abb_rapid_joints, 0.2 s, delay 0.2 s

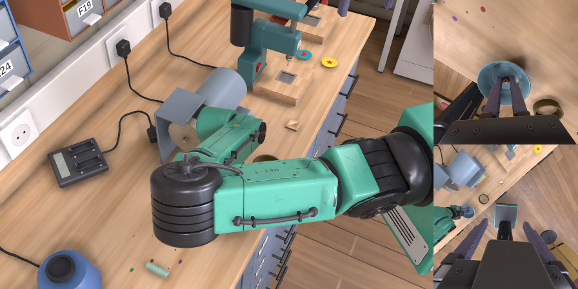R joints 146 5 -102 73 145 -102 68, 389 35 413, 0 0 -100, 0 -100 0, 80. L joints 16 99 -42 135 89 -70 -56, 288 315 26, -17 -9 -98, 98 -10 -16, 16. Torso joints 795. Camera -245 511 866, 64 -19 -75, -29 -96 0
T_ROB_R: MoveAbsJ [146.0,5.0,-101.8,72.7,145.0,-101.8,67.7], vmax, fine, tool0;
T_ROB_R: g_MoveTo 80.0;
T_ROB_L: MoveAbsJ [16.0,99.5,-41.8,135.5,88.8,-69.6,-56.2], vmax, fine, tool0;
T_ROB_L: g_MoveTo 16.3;
Set_torso [794.7];

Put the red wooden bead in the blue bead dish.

T_ROB_R: MoveAbsJ [146.0,5.0,-101.8,72.8,145.0,-101.8,67.7], vmax, fine, tool0;
T_ROB_L: MoveAbsJ [16.0,99.3,-41.7,135.4,88.8,-69.8,-56.2], vmax, fine, tool0;
T_ROB_L: g_MoveTo 27.3;
